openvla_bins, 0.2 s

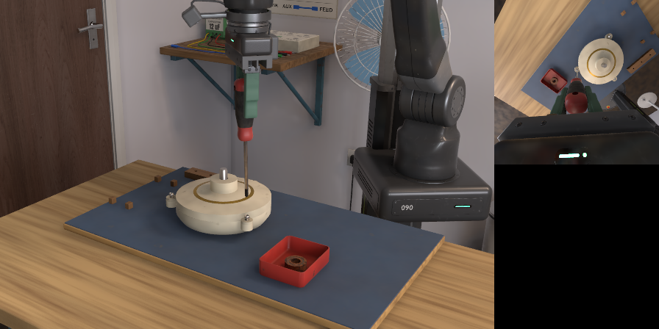R 0 -93 1001, -1 93 36, -26 -35 90, 31. Camera 529, 1 -93 -36

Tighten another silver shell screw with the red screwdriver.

129 133 129 128 126 127 50
